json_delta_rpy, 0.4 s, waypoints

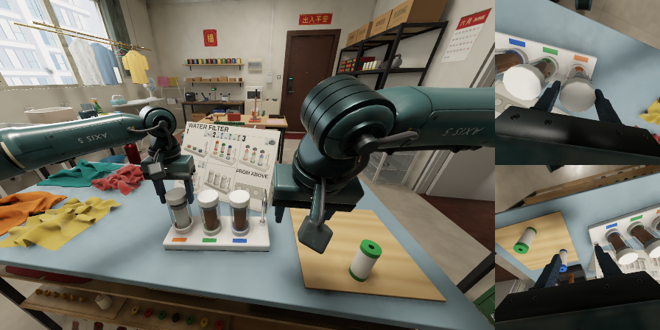R 339 -125 203, 33 -7 -94, 20 98 0, 63. L 493 150 144, 0 0 -100, 10 99 0, 63. Base. Head -5 28. Camera 120 -8 432, 88 -8 -46, -9 -100 0

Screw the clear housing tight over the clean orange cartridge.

{"right": {"position": {"x": 0.3, "y": 0.5, "z": -0.5}}, "left": {"position": {"x": -0.4, "y": 0.4, "z": 0.1}, "rotation": {"roll": 0.0, "pitch": 0.0, "yaw": 4.5}, "grip": 0.61}, "base": {"forward": 0.6, "left": 0.3, "turn_left": 0.0}}
